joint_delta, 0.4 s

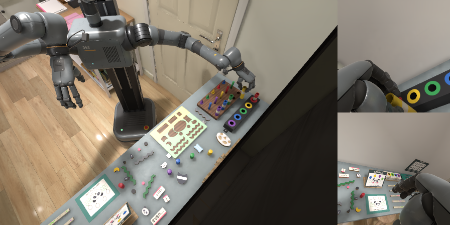R joints 109 52 -58 91 -97 100 -118, 498 2 462, 0 0 -100, 100 0 0, 96, tips 17 -13 122, 29 106 123, 6 107 125, -18 107 121. L joints -34 55 45 97 43 -60 30, 309 784 149, 9 12 -99, -59 -79 -15, 15, tips 17 -32 124, 25 -64 125, 6 -63 125, -13 -41 62. Torso joints 629. Base. Camera 935 311 967, -53 2 -85, 8 100 -3

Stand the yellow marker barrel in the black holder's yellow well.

R500500500500500501500500t500500500 L562473440464345602587485t500496499i500502500m500502499r500501501 B500500500
